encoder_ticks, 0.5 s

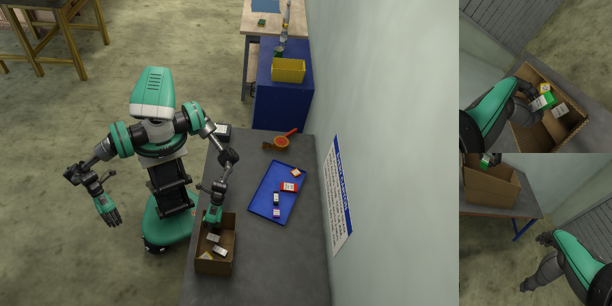R joints 0 59 36 132 75 -95 9, 379 -350 1079, 0 0 -100, 97 26 0, 96, tips 15 -10 123, 21 104 124, 4 104 126, -12 105 122, -28 103 103. L joints 65 20 -40 82 54 -90 -6, 581 74 1016, -9 11 -99, -70 70 14, 21, tips 15 -28 124, 24 -65 125, 6 -65 125, -10 -43 56, -22 -41 51. Torso joints 278. Base. Camera 1302 -220 2457, -58 30 -76, 43 90 3
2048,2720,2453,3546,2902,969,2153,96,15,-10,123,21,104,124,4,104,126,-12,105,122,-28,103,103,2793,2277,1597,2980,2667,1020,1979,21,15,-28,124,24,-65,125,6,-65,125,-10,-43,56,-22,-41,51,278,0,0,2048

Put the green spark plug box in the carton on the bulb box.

2048,2720,2454,3546,2902,969,2153,96,15,-10,123,21,104,125,4,104,126,-12,105,122,-28,103,103,2693,2287,1572,2949,2633,1137,1927,6,17,-43,120,23,-57,123,6,-57,122,-10,-43,56,-21,-41,51,278,0,0,2048
